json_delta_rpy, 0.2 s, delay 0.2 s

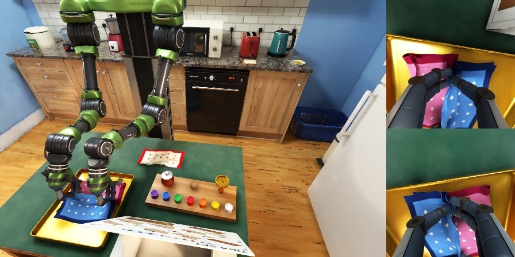R 676 -81 828, -1 0 -100, -100 6 1, 0, tips 0 -4 141, 12 6 144, -12 6 145. L 675 79 829, -1 0 -100, 100 7 -1, 0, tips 0 4 142, 12 -6 145, -12 -7 145. Base. Camera 1032 482 1534, -77 -12 -63, -15 99 0

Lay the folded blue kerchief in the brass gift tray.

{"right": {"position": {"x": -2.8, "y": 0.1, "z": 0.8}, "rotation": {"roll": 0.0, "pitch": 1.2, "yaw": 0.0}, "grip": 0.19, "thumb": {"thumb_x": 0.0, "thumb_y": -7.2, "thumb_z": 0.8}, "index": {"index_x": 0.0, "index_y": 6.2, "index_z": 0.3}, "middle": {"middle_x": 0.0, "middle_y": 6.1, "middle_z": 0.5}}, "left": {"position": {"x": -2.8, "y": 0.2, "z": 0.3}, "rotation": {"roll": 0.0, "pitch": 1.2, "yaw": 0.0}, "grip": 0.18, "thumb": {"thumb_x": 0.0, "thumb_y": 7.4, "thumb_z": 1.0}, "index": {"index_x": 0.0, "index_y": -6.1, "index_z": 0.5}, "middle": {"middle_x": 0.0, "middle_y": -6.4, "middle_z": 0.5}}}
